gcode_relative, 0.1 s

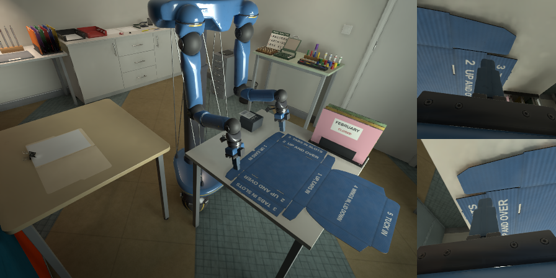R 506 -279 61, 28 -3 -96, -5 100 -5, 0. L 483 203 61, 28 6 -96, -4 100 5, 0. Base. Camera 965 -985 856, -55 58 -60, 70 71 5

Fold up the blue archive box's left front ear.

T1 G91 G1 X0.2 Y0.4 Z-1.3 A-0.2 B0.2 C0.0 S0.0
T2 G91 G1 X-0.2 Y0.1 Z-1.6 A0.0 B0.0 C0.0 S0.2
